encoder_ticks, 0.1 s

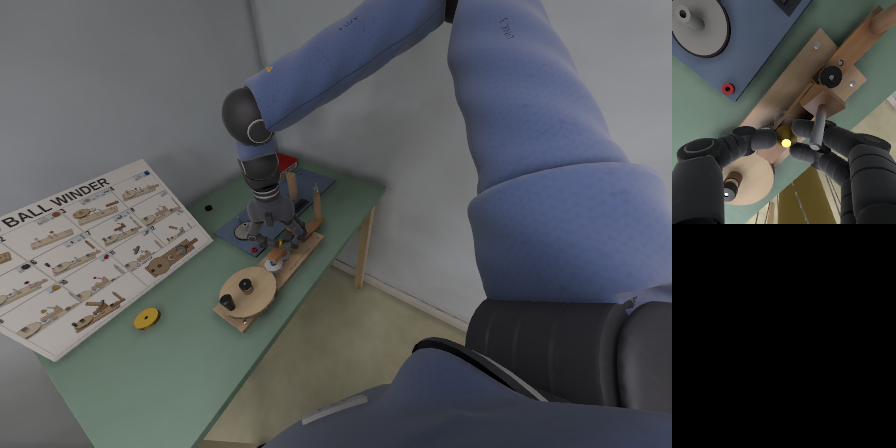R joints 121 29 -119 129 -63 14 -63, 573 -87 80, -1 1 -100, -34 -94 0, 15, tips 0 -20 159, 15 18 161, -15 18 161. Torso joints 589. Base. Camera 129 -41 577, 63 -32 -70, -45 -89 0
3430,2375,699,3519,1330,2207,1332,15,0,-20,159,15,18,161,-15,18,161,589,0,0,2048

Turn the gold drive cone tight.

3428,2377,702,3519,1328,2206,1495,1,0,-12,154,15,11,156,-15,11,156,588,0,0,2048
